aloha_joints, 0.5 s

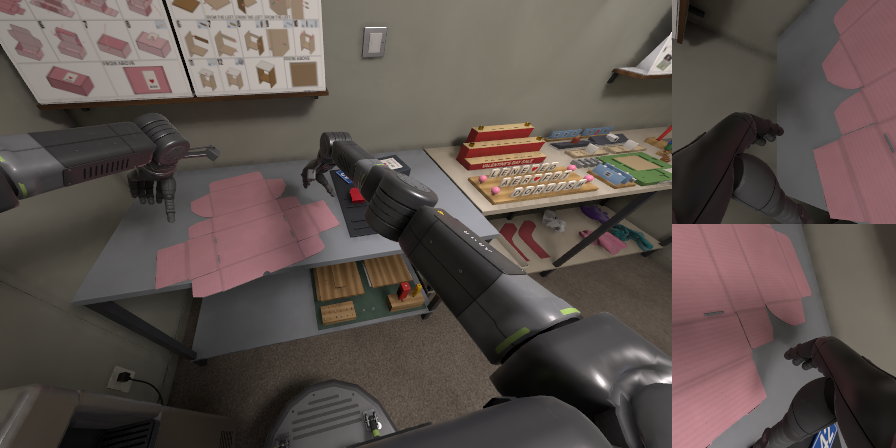R joints 83 -4 -65 9 74 -52 -40, 721 -88 887, 9 -22 -97, 71 69 -9, 96, tips 15 -12 123, 21 106 124, 4 106 125, -13 107 122, -28 104 102. L joints 109 30 -120 70 73 -85 67, 595 333 982, -29 28 -91, -82 -57 8, 96, tips 15 12 123, 21 -106 124, 4 -106 125, -13 -107 122, -28 -104 102. Torso joints 290. Base. Head -12 44. Camera 89 -10 1381, 67 -15 -73, -21 -98 1
[1.901, 0.521, -2.089, 1.219, 1.271, -1.481, 1.161, 1.00, 0.015, 0.012, 0.123, 0.021, -0.106, 0.124, 0.004, -0.106, 0.125, -0.013, -0.107, 0.122, -0.028, -0.104, 0.102, 1.450, -0.069, -1.140, 0.161, 1.285, -0.910, -0.701, 1.00, 0.015, -0.012, 0.123, 0.021, 0.106, 0.124, 0.004, 0.106, 0.125, -0.013, 0.107, 0.122, -0.028, 0.104, 0.102, 0.290, 0.000, 0.000, 0.000, -0.208, 0.777]

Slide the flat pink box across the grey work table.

[1.908, 0.528, -2.089, 1.238, 1.268, -1.485, 1.169, 1.00, 0.015, 0.012, 0.123, 0.021, -0.106, 0.124, 0.004, -0.106, 0.125, -0.013, -0.107, 0.122, -0.028, -0.104, 0.102, 1.458, -0.085, -1.133, 0.127, 1.292, -0.906, -0.720, 1.00, 0.015, -0.012, 0.123, 0.021, 0.106, 0.124, 0.004, 0.106, 0.125, -0.013, 0.107, 0.122, -0.028, 0.104, 0.102, 0.290, 0.016, -0.013, -0.014, -0.208, 0.776]
